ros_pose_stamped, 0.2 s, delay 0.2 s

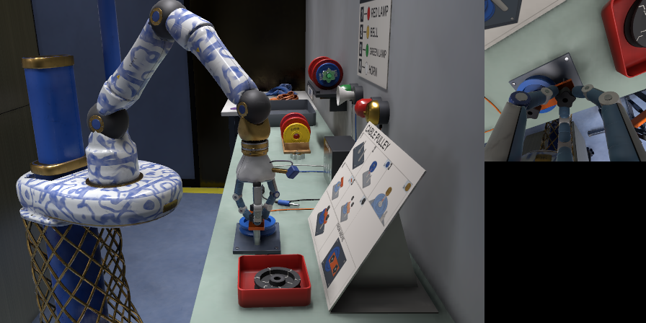R 538 -22 931, 0 0 -100, -44 -90 0, 25, tips 0 -21 147, 18 11 146, -18 8 146. Base. Camera 1038 -883 1345, -51 82 -27, 85 52 -3
pose: {position: {x: 0.5376, y: -0.0223, z: 0.9315}, orientation: {x: -0.974, y: 0.227, z: 0.000, w: 0.002}}
gripper: {position: 0.0249}
thumb: {thumb_x: 0.0000, thumb_y: -0.0210, thumb_z: 0.1467}
index: {index_x: 0.0178, index_y: 0.0107, index_z: 0.1457}
middle: {middle_x: -0.0177, middle_y: 0.0084, middle_z: 0.1465}
base: {forward: 0.0000, left: 0.0000, turn_left: 0.000}

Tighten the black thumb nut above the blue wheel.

pose: {position: {x: 0.5371, y: -0.0237, z: 0.9302}, orientation: {x: -0.775, y: 0.632, z: -0.002, w: 0.000}}
gripper: {position: 0.0103}
thumb: {thumb_x: 0.0000, thumb_y: -0.0089, thumb_z: 0.1417}
index: {index_x: 0.0068, index_y: 0.0037, index_z: 0.1407}
middle: {middle_x: -0.0052, middle_y: 0.0007, middle_z: 0.1403}
